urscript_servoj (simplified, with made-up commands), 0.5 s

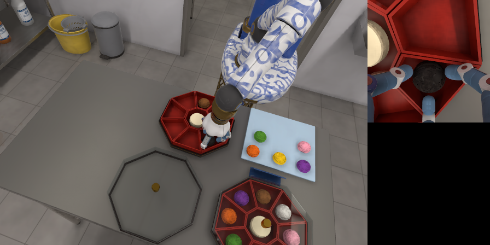R joints -18 37 -35 108 23 45 -72, 488 -86 36, -5 -6 -100, 73 68 -8, 48, tips 0 -32 147, 28 16 146, -27 16 146. Torso joints 534. Base. Camera 937 -99 757, -55 -11 -83, -30 95 7
servoj([-0.3166, 0.6511, -0.6146, 1.8764, 0.4100, 0.7939, -1.2589])
rq_move(169)
set_thumb([0.000, -0.032, 0.147])
set_index([0.028, 0.016, 0.146])
set_middle([-0.027, 0.016, 0.146])
set_torso([0.534])
set_base([0.000, 0.000, 0.0000])

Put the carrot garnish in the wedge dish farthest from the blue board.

servoj([-0.3448, 0.6044, -0.6384, 1.8671, 0.3733, 0.8451, -1.2251])
rq_move(153)
set_thumb([0.000, -0.037, 0.147])
set_index([0.033, 0.018, 0.147])
set_middle([-0.032, 0.019, 0.147])
